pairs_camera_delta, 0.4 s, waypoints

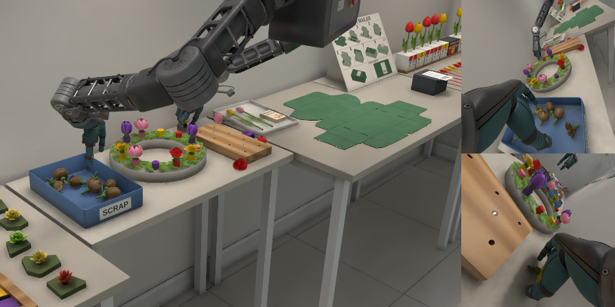R -159 -103 2198, -31 75 59, -63 30 -72, 38, tips 15 10 125, 15 82 125, 6 43 73, -10 40 65. L -352 2 1604, -4 90 43, -13 42 -90, 48, tips 15 -4 124, 15 -89 125, 6 -44 74, -10 -41 66. Base. Camera 866, 4 -90 -43

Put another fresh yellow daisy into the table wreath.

R: position x=+0 y=+0 z=+0 rotation rx=+0.0 ry=+0.1 rz=+0.0 grip=-9 thumb thumb_x=+0 thumb_y=+11 thumb_z=+0 index index_x=+0 index_y=-10 index_z=+0 middle middle_x=+0 middle_y=+0 middle_z=+2 ring ring_x=+0 ring_y=+0 ring_z=+1 | L: position x=+0 y=+0 z=+0 grip=-1 thumb thumb_x=+0 thumb_y=+0 thumb_z=+0 index index_x=+0 index_y=-1 index_z=+1 middle middle_x=+0 middle_y=+0 middle_z=+0 ring ring_x=+0 ring_y=+0 ring_z=+0 | base forward=+0 left=+0 turn_left=+0.0
